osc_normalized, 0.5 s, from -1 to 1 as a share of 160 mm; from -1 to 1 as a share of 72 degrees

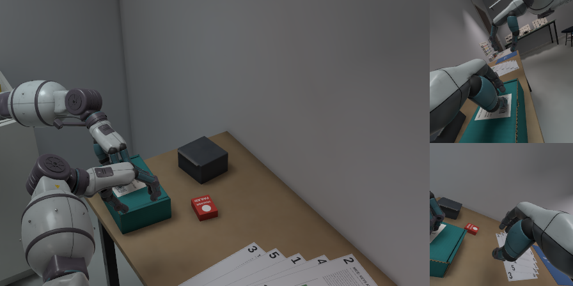R 706 -214 199, 44 -4 -90, 87 -24 43, 60, tips 22 18 154, 30 98 155, 6 98 155. L 739 -10 108, -2 -40 -91, -24 89 -39, 15, tips 21 -40 153, 30 -75 155, 5 -76 154. Base. Camera 242 -1318 1235, 43 68 -59, 85 -53 0

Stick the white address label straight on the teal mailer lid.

[0.000, 0.000, 0.000, 0.000, 0.000, 0.000, -0.01, 0.000, 0.000, 0.000, 0.000, 0.000, 0.000, 0.000, 0.000, 0.000, 0.005, 0.276, 0.267, 0.000, 0.000, 0.000, 0.32, 0.001, 0.087, 0.000, 0.000, -0.089, -0.002, 0.000, -0.091, 0.000, 0.000, 0.000, 0.000]
